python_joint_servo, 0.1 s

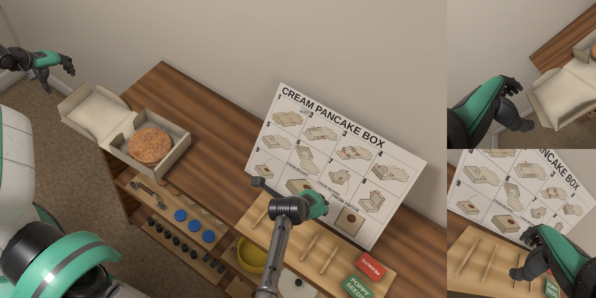R joints 72 77 -72 99 61 -52 39, 560 -406 865, 0 0 -100, 99 -14 0, 69, tips 15 5 124, 21 88 125, 4 89 125, -13 89 122, -27 89 109. L joints 2 49 24 116 52 -76 4, 477 420 899, 8 -1 -100, -100 3 -8, 74, tips 15 -2 125, 21 -91 125, 4 -91 125, -13 -92 122, -28 -94 108. Torso joints 220. Base. Camera 13 -578 1948, 45 35 -82, 61 -79 0
right.servo_j([1.256, 1.343, -1.250, 1.732, 1.056, -0.910, 0.677])
right.gripper.move(0.069)
right.move_thumb(0.015, 0.005, 0.124)
right.move_index(0.021, 0.088, 0.125)
right.move_middle(0.004, 0.089, 0.125)
right.move_ring(-0.013, 0.089, 0.122)
right.move_little(-0.027, 0.089, 0.109)
left.servo_j([0.033, 0.847, 0.411, 2.032, 0.915, -1.326, 0.076])
left.gripper.move(0.074)
left.move_thumb(0.015, -0.002, 0.125)
left.move_index(0.021, -0.091, 0.125)
left.move_middle(0.004, -0.091, 0.125)
left.move_ring(-0.013, -0.092, 0.122)
left.move_little(-0.028, -0.094, 0.108)
torso.move(0.220)
base.move(0.000, 0.000, 0.000)

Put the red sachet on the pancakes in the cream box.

right.servo_j([1.238, 1.355, -1.232, 1.589, 1.168, -0.843, 0.503])
right.move_thumb(0.015, 0.004, 0.124)
right.move_little(-0.028, 0.091, 0.109)
left.move_thumb(0.015, -0.003, 0.125)
